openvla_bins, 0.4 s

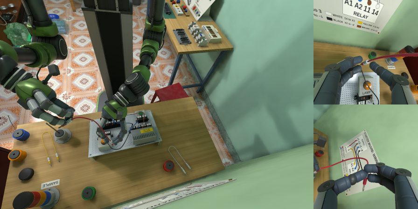R -215 39 364, 79 61 -6, 0 -10 -100, 0, tips 0 -6 129, 12 5 129, -12 10 131. L -174 135 560, -16 98 11, -92 -10 -39, 15, tips 0 17 145, 12 -15 146, -12 -16 147. Base. Camera 801, 13 -50 -86

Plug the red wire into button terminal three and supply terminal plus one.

128 128 128 128 128 128 0 128 128 128 128 128 128 128 128 128 128 128 128 128 128 128 1 128 124 128 128 133 128 128 134 128 128 128 128
